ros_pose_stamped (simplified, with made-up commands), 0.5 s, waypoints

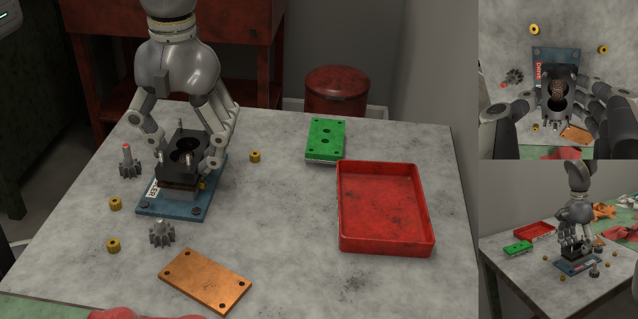R 503 23 72, 0 0 -100, 99 10 0, 52, tips 0 -39 175, 30 36 178, 0 36 178, -30 36 178. Base. Camera 780 -533 512, -26 75 -60, 95 31 -3
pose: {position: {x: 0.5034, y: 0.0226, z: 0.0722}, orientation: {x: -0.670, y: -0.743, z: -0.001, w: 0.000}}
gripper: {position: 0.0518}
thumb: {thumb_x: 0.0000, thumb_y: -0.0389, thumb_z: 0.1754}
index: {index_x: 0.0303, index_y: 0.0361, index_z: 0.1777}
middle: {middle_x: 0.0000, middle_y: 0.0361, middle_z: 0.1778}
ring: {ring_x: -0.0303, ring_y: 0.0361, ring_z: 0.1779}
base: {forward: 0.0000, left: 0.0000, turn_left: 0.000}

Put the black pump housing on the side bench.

pose: {position: {x: 0.5088, y: 0.0223, z: 0.1505}, orientation: {x: -0.666, y: -0.746, z: -0.001, w: -0.001}}
gripper: {position: 0.0370}
thumb: {thumb_x: 0.0000, thumb_y: -0.0087, thumb_z: 0.1658}
index: {index_x: 0.0303, index_y: 0.0192, index_z: 0.1737}
middle: {middle_x: 0.0000, middle_y: 0.0192, middle_z: 0.1738}
ring: {ring_x: -0.0303, ring_y: 0.0191, ring_z: 0.1739}
base: {forward: 0.0002, left: 0.0000, turn_left: 0.000}
